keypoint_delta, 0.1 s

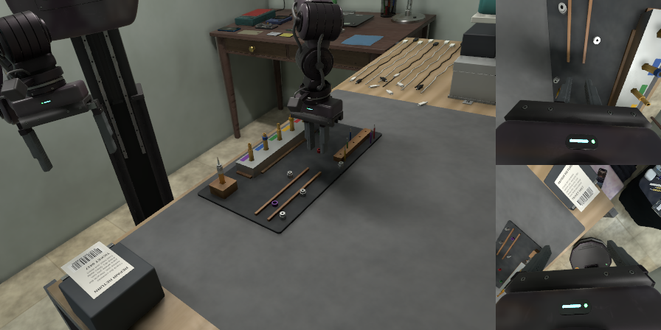R -348 319 593, 12 99 -13, -98 10 -15, 110. L 103 479 797, 0 100 -1, -75 0 66, 25. Base. Camera 539, -7 54 84, 99 13 0

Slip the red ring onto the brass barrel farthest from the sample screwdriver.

R500500500 L502512526 B500500500
